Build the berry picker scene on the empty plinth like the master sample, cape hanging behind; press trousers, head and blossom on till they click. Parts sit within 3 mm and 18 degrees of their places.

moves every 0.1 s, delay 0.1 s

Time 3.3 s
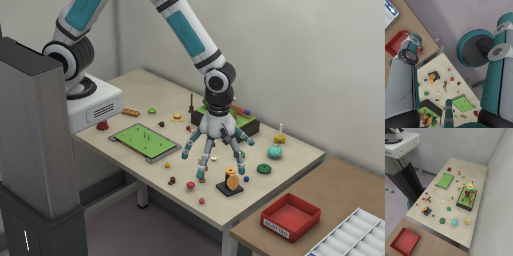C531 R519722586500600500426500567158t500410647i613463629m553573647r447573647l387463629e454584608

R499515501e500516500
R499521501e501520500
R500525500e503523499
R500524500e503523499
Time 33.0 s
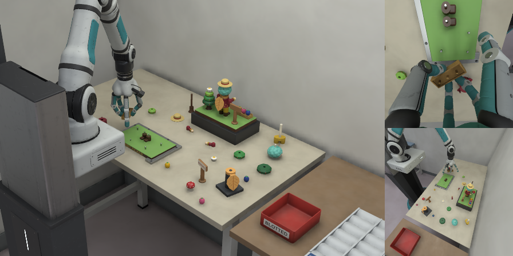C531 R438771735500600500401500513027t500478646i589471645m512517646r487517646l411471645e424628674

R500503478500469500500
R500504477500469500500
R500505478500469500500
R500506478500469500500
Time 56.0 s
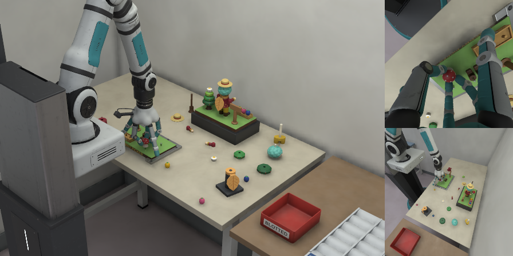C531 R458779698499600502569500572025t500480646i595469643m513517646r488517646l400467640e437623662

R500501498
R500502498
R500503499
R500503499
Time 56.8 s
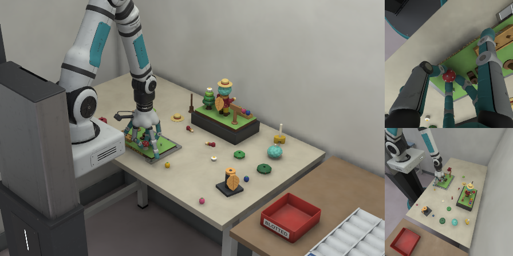C531 R458782698499600502569500572025t500480646i595469643m512517646r488517646l400467640e439625664

R500499498
hold
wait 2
R500500499t500504498i503499498m498497498r502497498
Rt500499500i501500500m500499500r500499500
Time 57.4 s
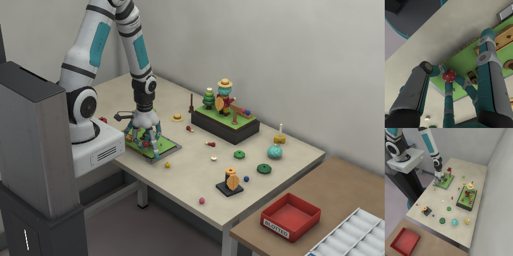C531 R458782698499600502569500572025t500480646i595469643m512517646r488517646l400467640e439625664

Rm500501500r500501500
Rm500501500r500501500
Rt500500499m501501500r499501500
R500498498t500499500m501501500r499501500l499500499
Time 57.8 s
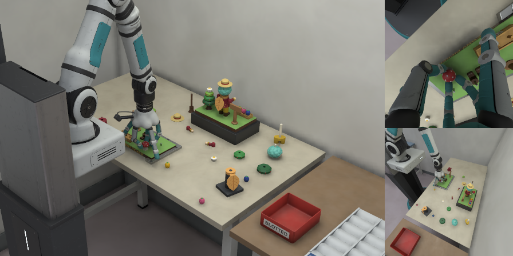C531 R458782698499600502569500572028t500478647i595469643m513518646r487518647l400467640e439625665

R500490498t500494500i504499497m503504500r497504500l497499498
R501481498t500491500i510497493m505507500r495507500l492498494
R508472495500499500500i513496490m504506500r496506500l492498494
R517468491500497500500t500496500i512496490l495499496
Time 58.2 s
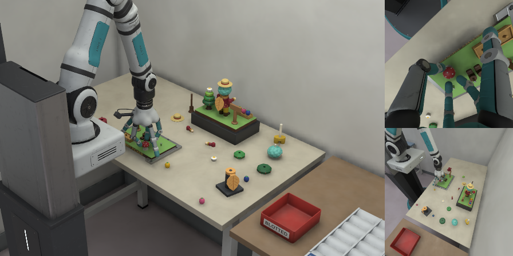C531 R458778698499600502569500572038t500473646i599468641m516522646r484521647l398467639e437623661

R531474484500495500500l495498496
R542483479500493500500i506498495l494498495
R548488477499492499500l494498495
R549490476499491499500
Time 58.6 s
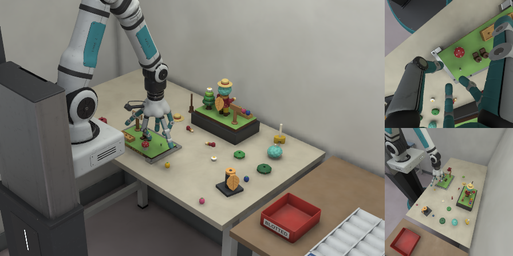C531 R471767692498600502564499577046t500469646i611464631m518525646r482525647l391465633e437618650

R549491475500491499500
R548492475500492499500
R548493475499492499500
R549494476499491499500
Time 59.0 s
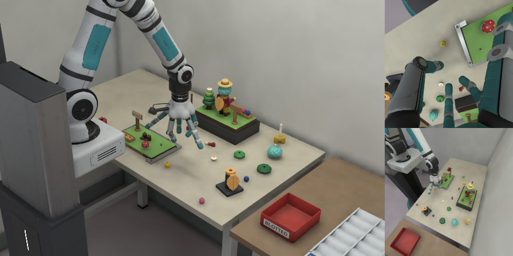C531 R493763682499600502553499585046t500469646i613463629m518525646r482525647l388464630e444619645

R549495476499491499500
R549496475499492499500
R549497475499492499500
R548498476500491499500
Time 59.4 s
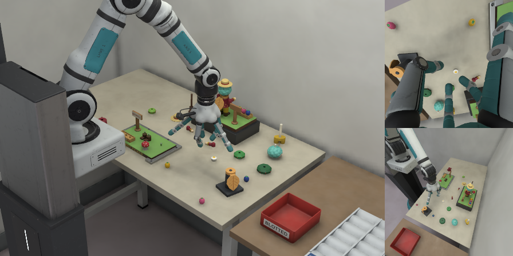C531 R515761672499600501541500591046t500469646i613463629m518525646r482525647l388464630e454623642

R548499476500491499500
R547503476499492499500
R541516479499493499500
R533529483500494499500
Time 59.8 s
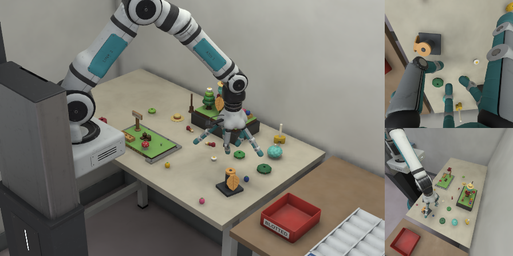C531 R537761661499600500528500596046t500469646i613463629m518525646r482525647l388464630e466629639

R524536488500496499500
R516537492500498499500
R507532496500499499500
R502523499
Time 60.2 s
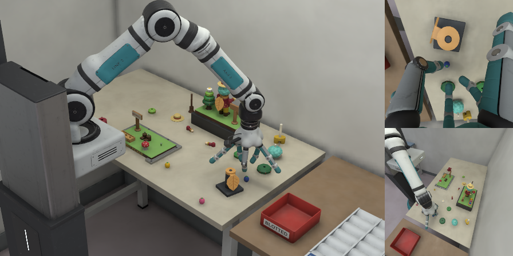C531 R549776655499600500522500598046t500469646i613463629m518525646r482525647l388464630e479642638

R499511500
hold
hold
hold
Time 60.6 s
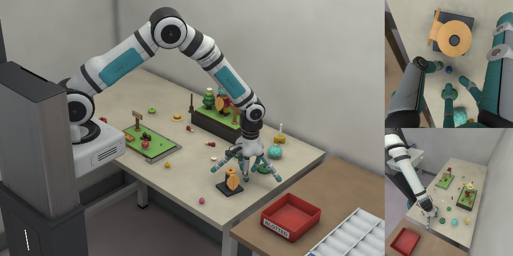C531 R550783655500600500521500598046t500469646i613463629m518525646r482525647l388464630e482646639

hold
hold
R498499500
hold
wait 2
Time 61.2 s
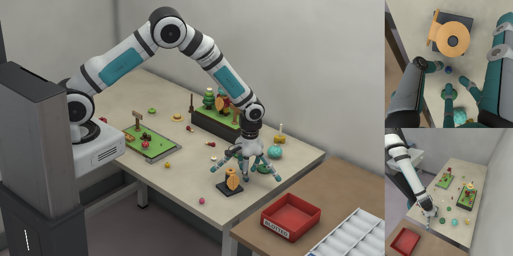C531 R550783655500600500521500598046t500469646i613463629m518525646r482525647l388464630e482645639

R500505500t500503500m499498500r502497500
R500512499499499500500t500506500m497495500r504494500
R500513499t500509500m495492500r506492500
R499509500t500510500m493491500r507491500
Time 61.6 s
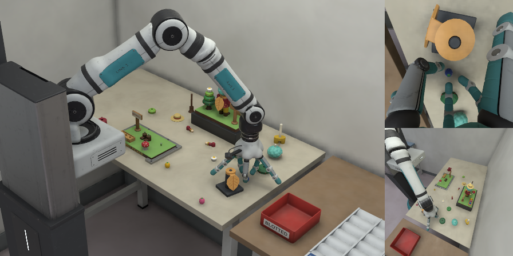C531 R550786655500600499521501598039t500473646i613463629m517523646r484522647l388464630e483647639

R499504500t500511500m493491500r507490499
Rt500510500m493491500r504495499
Rt500505500m497496500r503495500
Rt500501499m500499499r501499499
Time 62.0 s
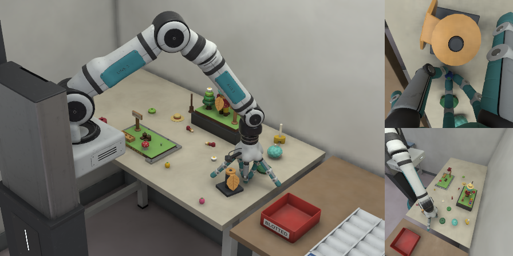C531 R550788655500600499521501598016t500485647i613463629m509513647r490513647l388464630e484649640

Rt500504497i499500501m498497497r503496497l501500501
Rt500508495i496501503m496495496r505493495l504501503
Rt500510495i493502506m495494496r505492496l506502505
Ri494502505r505493496l506502505
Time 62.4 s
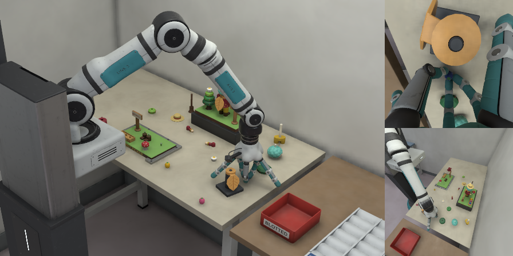C531 R550788655500600499521501598014t500485646i610464632m509512646r491513646l390464632e484649640

Ri494502505l506502505
Ri494502505r505492495l506502505
Rt500508495i494502504l506502504
Ri494502504l506502504
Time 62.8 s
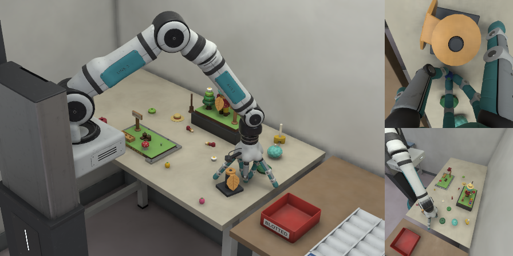C531 R550788655500600499521501598014t500486646i603466638m509513646r491513646l397467638e484649640

R499497499l506502504
R499490499i495502503l507502504
R498480500
R494469504501501500500i495502503
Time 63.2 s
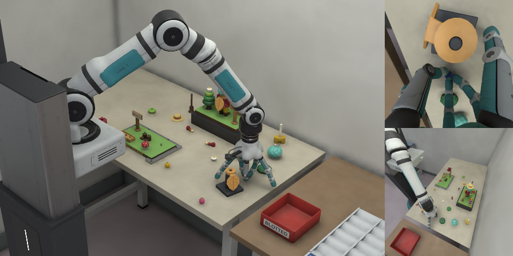C531 R550785655500600499521501598014t500486646i597469642m509512646r491512646l405469642e483648639

R487462507500502500500i496501502l503501502
R479460512500503500500l503501502
R471463516500504500500
R463476521500505500500i498501501l501500500
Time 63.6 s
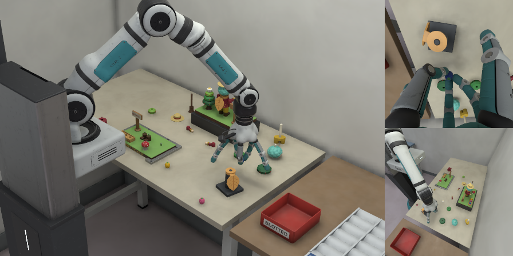C531 R543769659500600500524500597014t500486646i592470644m509512646r491512646l409470645e474637639

R457488525500506500500
R454493526500506501500
R454494526500506501500i498501501l501501500
R455496525501506500500
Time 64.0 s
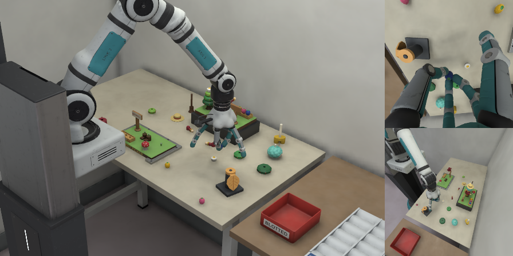C531 R524764670500600499533500594014t500486646i591471645m509512646r491512646l409470644e461627642

R455496525501506500500
R454496526500507501500
R454497526500507501500
R455498526501506500500
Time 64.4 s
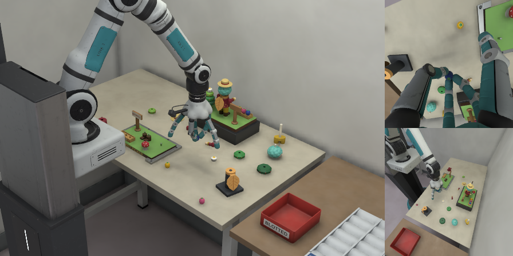C531 R503762682501600499542500591014t500486646i589471645m509512646r491512646l411471645e450622646

R455498525501506500500
R455498525501506501500
R455499526501506501500
R455499526500506501500
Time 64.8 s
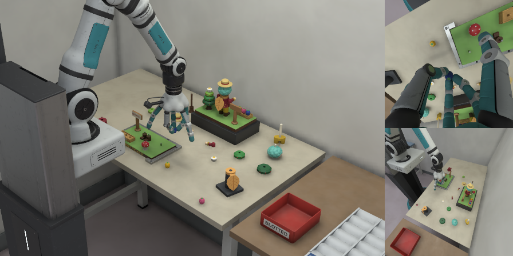C531 R483762694501600500551500586014t500486646i589471645m509512646r491512646l411471645e440619649

R455500525500506501500
R455501525501506500500t500508496r504491495
R455501526501506500500
R455501526501507501500
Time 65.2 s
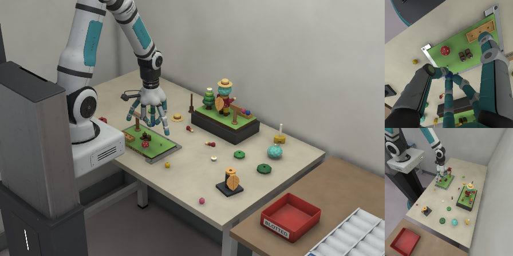C531 R463762705502600500559499581014t500486646i589471645m509512646r491512646l411471645e432618653

R455503526501507501500
R457509525501506501500
R460515523501505501500
R469522518501504501500
